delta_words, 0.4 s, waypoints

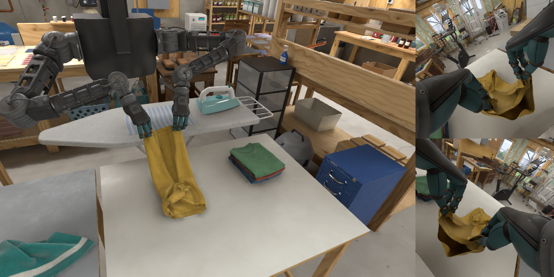R -217 545 799, 12 99 9, 62 0 -78, 0, tips 18 42 124, 23 53 126, 8 50 125, -13 47 122. L -107 541 849, -16 99 -5, -25 1 97, 0, tips 16 -37 125, 22 -50 126, 6 -49 125, -13 -47 122. Base. Camera 740, 3 57 82, 100 -5 0

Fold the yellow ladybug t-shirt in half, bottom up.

R right 13 up 5 near 21 tipnear 1 cw 1 tipright 1t503539477i496472486m497489493r500500500 L right 16 up 5 near 22 tipnear 1 cw 1t505457476i496526486m499512493r500500500 B500500500
